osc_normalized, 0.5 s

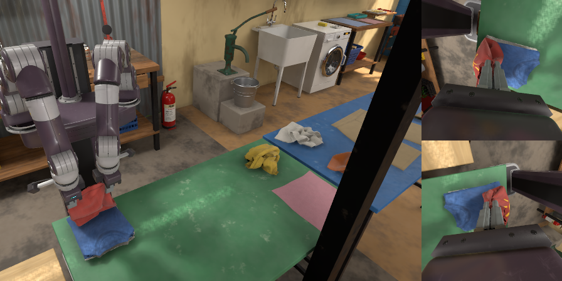R 380 -158 972, -31 1 -95, -95 -3 31, 6. L 380 -31 974, -30 0 -95, 95 3 -30, 8. Base. Camera 1203 -265 1709, -64 54 -55, 61 79 6

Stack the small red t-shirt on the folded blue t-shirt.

[0.173, 0.015, -0.112, -0.011, -0.004, -0.015, 0.91, 0.183, 0.015, -0.103, 0.000, -0.002, -0.016, 0.90, 0.000, 0.000, 0.000]
